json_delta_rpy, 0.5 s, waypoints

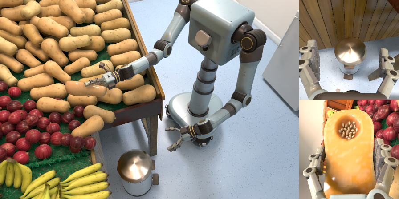R 867 -64 1073, 100 -4 7, 5 -36 -93, 88. L 602 255 734, 75 -46 -47, -52 -85 -1, 104. Camera 1024 681 1864, -36 -50 -79, -80 60 -1

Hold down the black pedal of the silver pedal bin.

{"right": {"position": {"x": -17.9, "y": 73.6, "z": 12.1}, "rotation": {"roll": 5.6, "pitch": -9.1, "yaw": 24.2}, "grip": 0.68}, "left": {"position": {"x": -0.2, "y": 0.0, "z": 0.2}}}
